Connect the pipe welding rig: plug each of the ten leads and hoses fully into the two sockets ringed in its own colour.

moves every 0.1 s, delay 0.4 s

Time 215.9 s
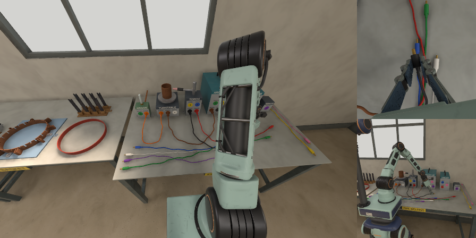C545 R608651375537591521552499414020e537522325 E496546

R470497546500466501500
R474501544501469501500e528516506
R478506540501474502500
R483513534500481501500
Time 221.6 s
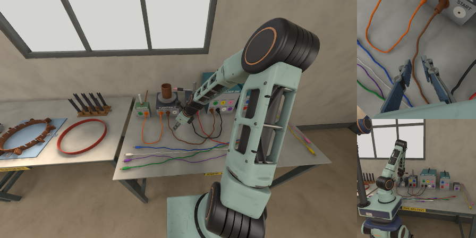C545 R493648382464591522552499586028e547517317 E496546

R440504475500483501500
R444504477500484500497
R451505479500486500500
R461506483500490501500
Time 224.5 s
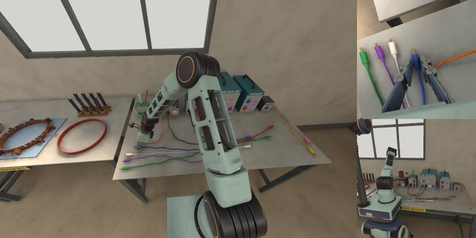C545 R435666358458591499498499600016e512533333 E496546

hold
R501496501500501500500
R503490502500502500500
R510479506500506500500
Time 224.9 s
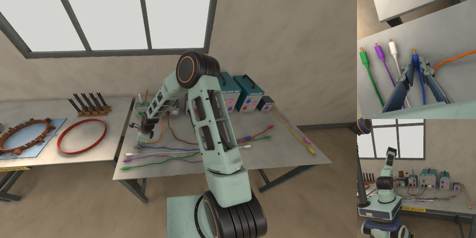C545 R435666358458591499498500600015e512533333 E496546

R520470511500510500500
R531466518500515500500
R540467523499519500500
R548474527499522500500
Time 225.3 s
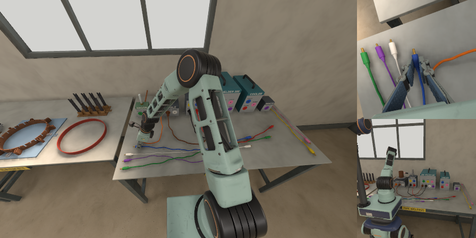C545 R436664358458591500499500600014e513531332 E496546

R552481530500523500500
R553487531500523500500
R555490531500523499500
R556491532500523499500
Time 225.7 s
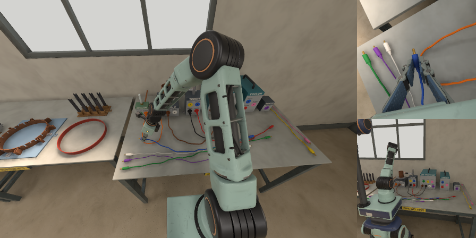C545 R451648367459591510524500597014e525518321 E496546

R556491532500523500500
R555491531500522500500
R557491532500523499500
R556491531500523499500
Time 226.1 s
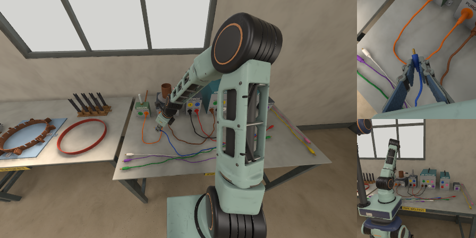C545 R471643378464591522552500585014e531514316 E496546

R556491531500524499500
R556491531501523499500
R555492531501523499500
R550495531500521499500
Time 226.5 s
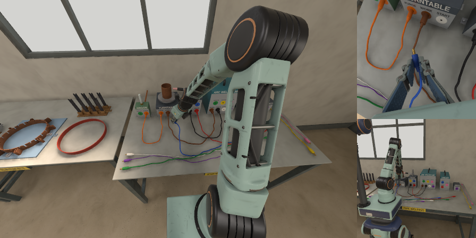C545 R499639394474591534581501559014e535512312 E496546

R543499531500519499500
R532505528500515499500
R521509523501510499500e491514519
R512509517501506499500
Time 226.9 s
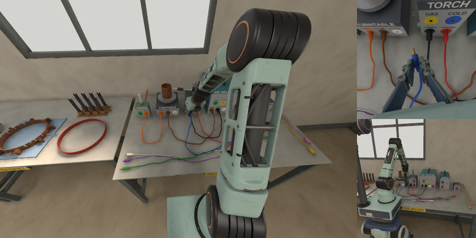C545 R523635407487591540596501528014e535513315 E496546

R505507510
R502504505500501500500
hold
hold
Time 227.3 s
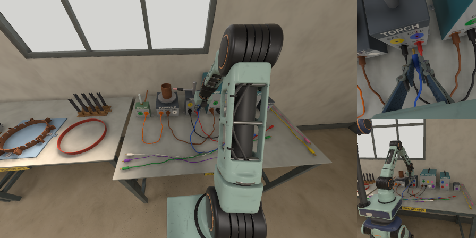C545 R535637417496591542600500510014e532518321 E496546

hold
hold
R501500503
R503500507
